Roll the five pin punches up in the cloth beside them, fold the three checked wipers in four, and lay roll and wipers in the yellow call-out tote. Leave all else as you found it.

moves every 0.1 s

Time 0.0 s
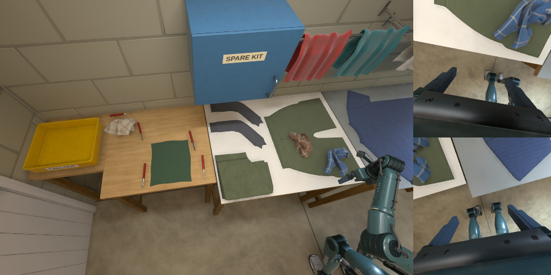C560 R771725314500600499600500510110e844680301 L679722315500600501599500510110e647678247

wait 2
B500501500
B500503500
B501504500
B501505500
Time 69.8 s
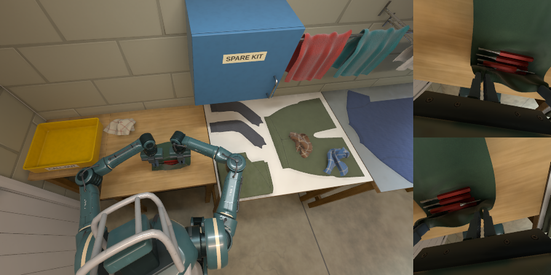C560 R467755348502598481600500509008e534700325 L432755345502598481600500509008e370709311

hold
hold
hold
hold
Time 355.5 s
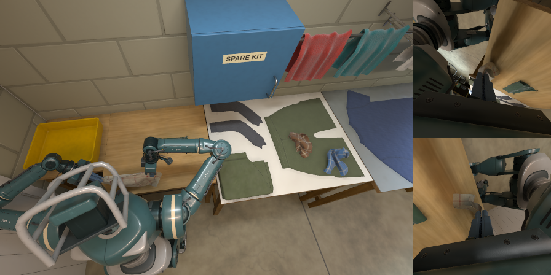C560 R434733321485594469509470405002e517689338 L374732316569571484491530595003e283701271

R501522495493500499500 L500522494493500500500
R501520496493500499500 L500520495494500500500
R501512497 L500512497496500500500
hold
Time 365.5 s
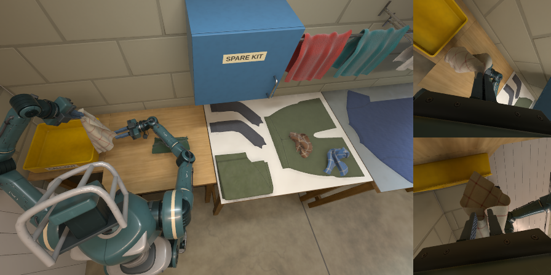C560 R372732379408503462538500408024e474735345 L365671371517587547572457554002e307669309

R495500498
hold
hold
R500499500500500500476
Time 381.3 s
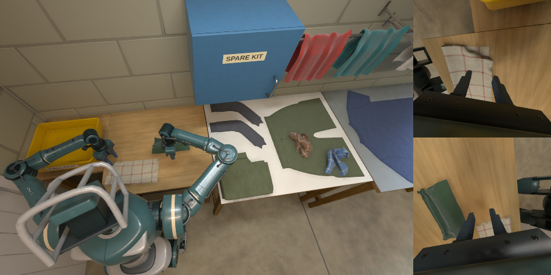C560 R457743354501599489509489401033e526690331 L370757351516597482523514596046e302699315

R533484492509500501500 L513500494504518500500
R531485493508500500500 L513500493503518500503
R518491496504500500500 L512500493503518500500
L512500493504519500503e507495507
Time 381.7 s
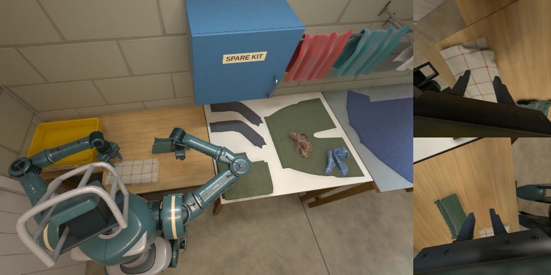C560 R469737351500600500509500400033e537691319 L376756348511598484548509587052e305699318

L512500493504518501500
L512499493504518501503
L512499493503518500500
L512499494503518500503
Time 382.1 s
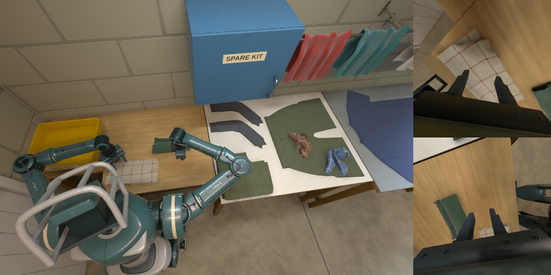C560 R469737351500600500509500400033e536691319 L381756345506599488571505570058e309698322

L513500494504518501500
L513500493504519501503
L513499493504518500500
L512499494503518500503
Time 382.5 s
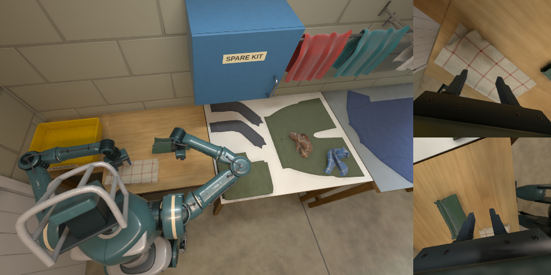C560 R469737351500600499509499400033e536691319 L386756342502600492586502551064e313697325

L513500494503518500500
L513500494504518500503
L513499494504518500500e512494507
L512499494503517501500
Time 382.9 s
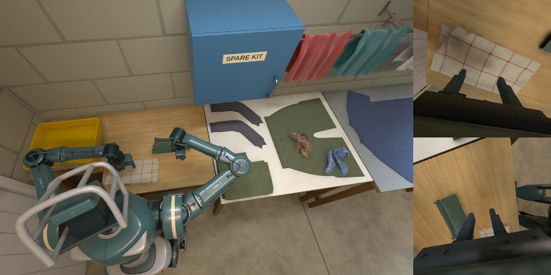C560 R469737351500600499509499400033e536691319 L393756339501600498598500522070e318696328

L507500497502510501500
L502500499
R500500500
hold
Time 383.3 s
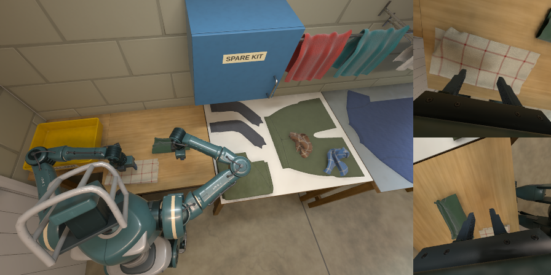C560 R469737351500600499509499400033e536691319 L394756338500600500599500513070e320695329

L500502500
L499514500500501500500
L498526501500502499500
L498531502500503499500
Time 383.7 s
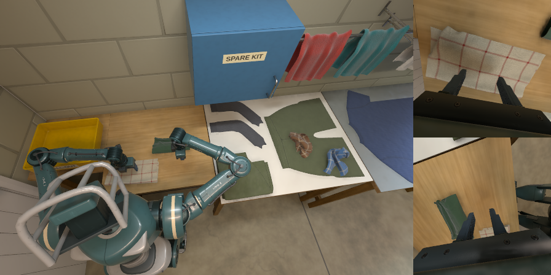C560 R469737351500600499509499400033e536691319 L394761338500600500599500512070e319699329

L498530501
L499521500500501500500
L500510501
L500506500
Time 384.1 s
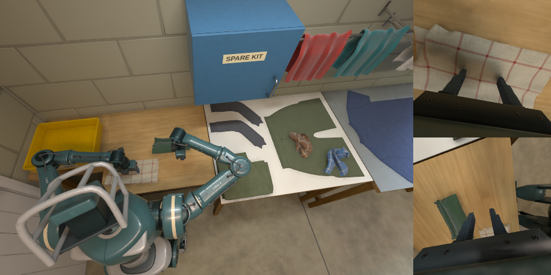C560 R469737351500600499509499400033e536691319 L393771339500600500600500510070e319704329

L500506500
hold
hold
hold
L500502500500500500494
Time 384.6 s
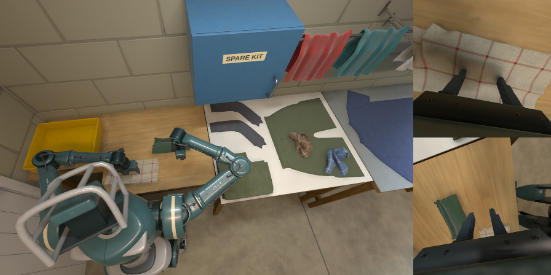C560 R469737351500600499509500400033e536691319 L394772339501600500600499509070e319705329

hold
hold
hold
L499501500500500501495
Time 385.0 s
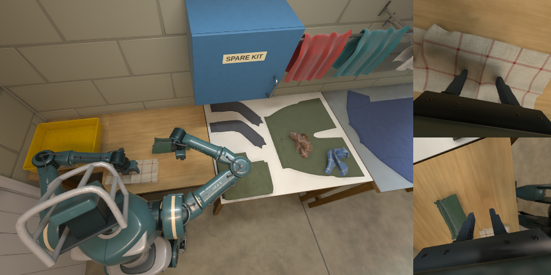C560 R469737351500600499509499400033e537691319 L394772339501600500600499509064e319705329

hold
hold
hold
L500502500499500500495
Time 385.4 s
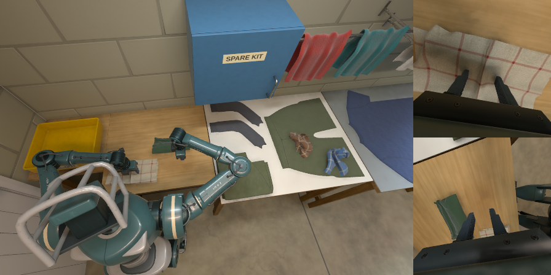C560 R469737351500600499509499400033e536691319 L394772339501600500600499509059e319705329

hold
hold
hold
L499501500500500501495
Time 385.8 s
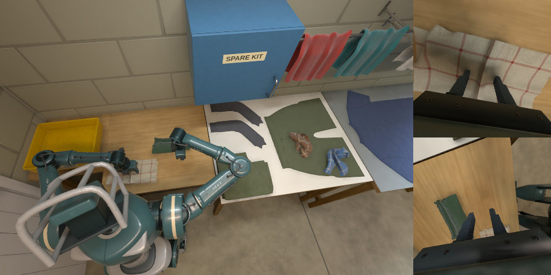C560 R469737351500600499509499400033e536691319 L394772339501600500600499509050e319705329

hold
hold
hold
L499502500500500500495
hold
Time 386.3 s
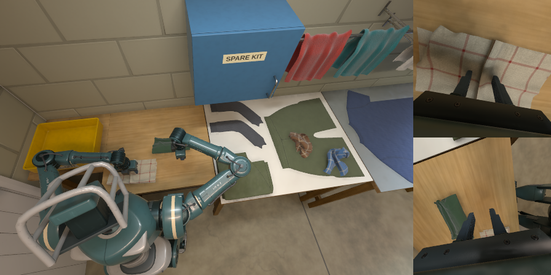C560 R469737351500600499509499400033e536691319 L394772339501600500600499509045e319705329

hold
hold
L500501499500500501494
hold
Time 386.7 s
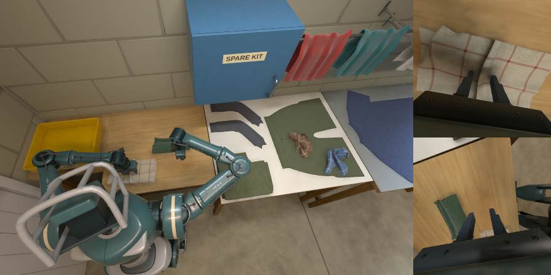C560 R469737351500600499509499400033e536691319 L394772339501600500600499509038e319705329

hold
hold
L499502500499500500495
hold
hold
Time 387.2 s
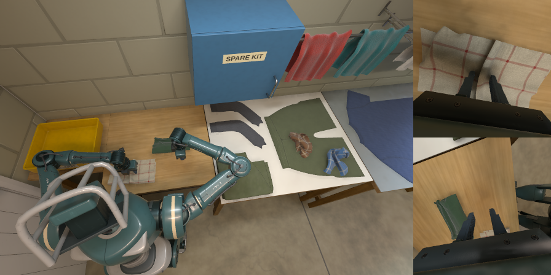C560 R469737351500600499509500400033e536691319 L394772339501600500600499509034e319705329

hold
L499501499500500501495
hold
hold
hold
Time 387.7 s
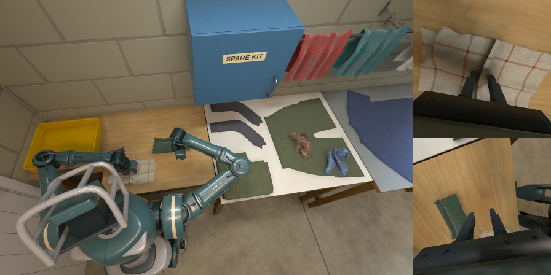C560 R469737351500600499509499400033e536691319 L394772339500600500600500509029e319705329

L500502500500500500495
hold
hold
hold
L499501500500500500494
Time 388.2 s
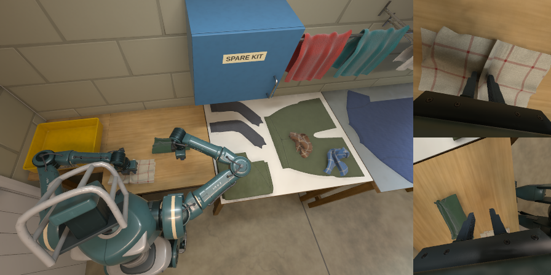C560 R469737351500600499509499400033e536691319 L394772339501600500600499509024e319705329

hold
hold
hold
L500502500499500501495
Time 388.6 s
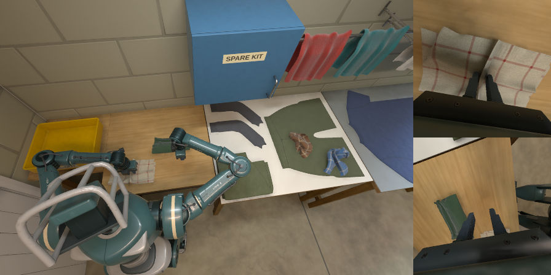C560 R469737351500600499509499400033e536691319 L394772339501600500600499509014e319705329

hold
L499501499
hold
L499502500500499500496
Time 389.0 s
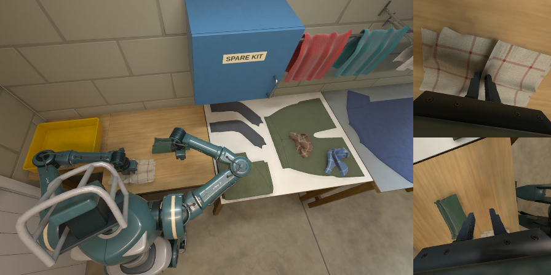C560 R469737351500600499509499400033e536691319 L394772339500600500600500509010e319705329

hold
L499501500500500500500
hold
L499502500500500500497
hold
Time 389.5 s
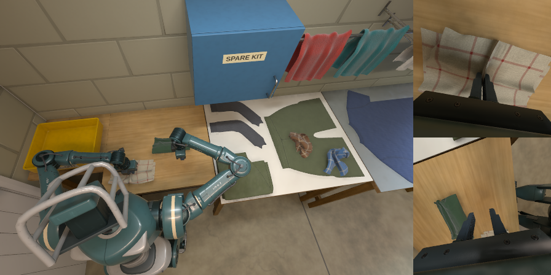C560 R469737351500600499509499400033e536691319 L394772339501600500600499509004e319705329

L499501499500500501503
hold
L500502500499500500495
hold
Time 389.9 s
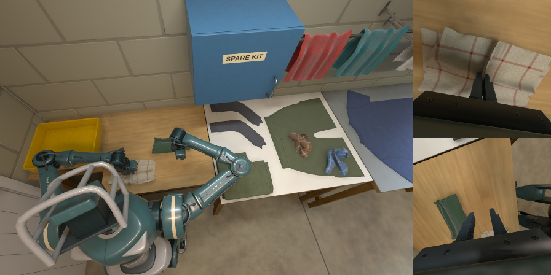C560 R469737351500600499509499400033e536691319 L394772339501600500600499509003e319705329

L499501500500500500500
hold
hold
hold
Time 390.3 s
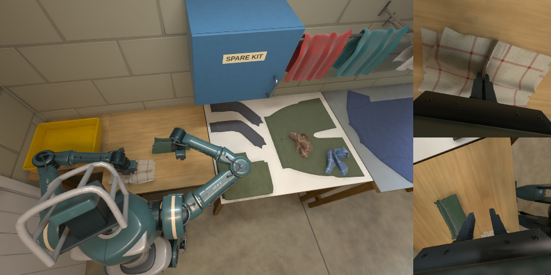C560 R469737351500600499509499400033e536691319 L394772339501600500600499509003e319705329

L500494499
L500486499
L500482500
Re500500500 L500481500e500487500
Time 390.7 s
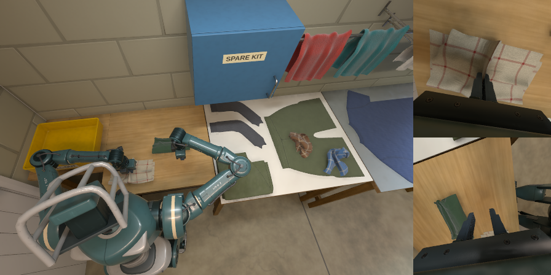C560 R469737351500600499509499400033e536691319 L393766339501600500600499509003e319703329

L500482500
L500483500
L500490500
hold
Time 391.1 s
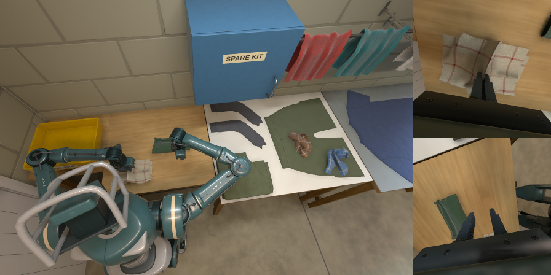C560 R469737351500600499509499400033e536691319 L393760339501600500600499509003e318698329

L500500500
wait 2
L500488500
L500477500
L499472500
